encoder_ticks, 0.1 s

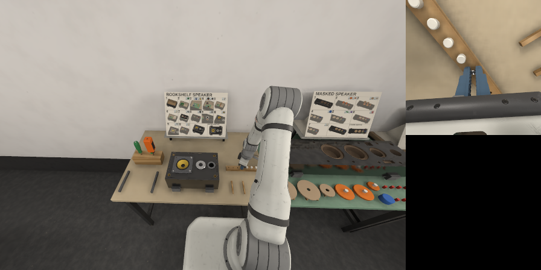R joints 12 47 116 -1 17 -71, 513 -94 31, 0 0 -100, -87 50 0, 8. Torso joints 541. Base. Head 2 44. Camera 6 153 816, 72 3 -70, 4 -100 0
2181,2581,3370,2042,2239,1235,8,541,0,0,2048,2071,2552

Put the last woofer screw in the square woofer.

2179,2547,3379,2043,2263,1236,0,541,0,0,2048,2071,2552
